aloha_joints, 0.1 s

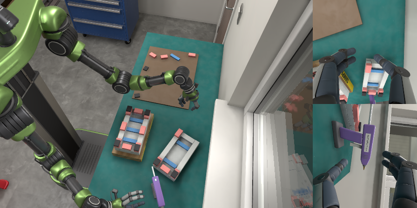R joints 31 -2 105 38 -72 -68, 597 -317 106, 87 49 -4, -7 19 98, 82, tips 0 -50 145, 12 49 147, -12 49 147. L joints 3 39 80 16 -82 158, 731 221 161, -1 0 -100, 93 -38 -1, 42, tips 0 30 145, 12 -29 146, -12 -29 146. Torso joints 577. Base. Camera 711 -520 1302, -12 53 -84, 97 23 1
[0.046, 0.685, 1.393, 0.273, -1.437, 2.765, 0.33, 0.000, 0.030, 0.145, 0.012, -0.029, 0.146, -0.012, -0.029, 0.146, 0.547, -0.029, 1.830, 0.665, -1.253, -1.189, 0.65, 0.000, -0.050, 0.145, 0.012, 0.049, 0.147, -0.012, 0.049, 0.147, 0.577, 0.000, 0.000, 0.000]

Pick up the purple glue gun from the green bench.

[0.046, 0.685, 1.393, 0.273, -1.437, 2.765, 0.33, 0.000, 0.030, 0.145, 0.012, -0.029, 0.146, -0.012, -0.029, 0.146, 0.452, -0.099, 1.958, 0.380, -1.050, -1.372, 0.66, 0.000, -0.051, 0.145, 0.012, 0.049, 0.147, -0.012, 0.050, 0.147, 0.577, 0.000, 0.000, 0.000]
